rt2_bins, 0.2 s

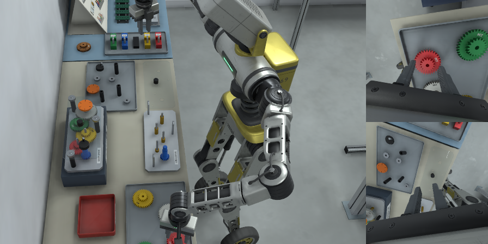R 295 -394 1121, 0 0 -100, -97 -26 0, 26. L 440 404 896, 0 0 -100, 82 -58 0, 51. Base. Camera 726 1016 2261, -27 -60 -76, -93 36 5

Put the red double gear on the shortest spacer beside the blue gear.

0 128 128 128 128 128 128 195 128 127 123 128 128 135 138 128 128 128
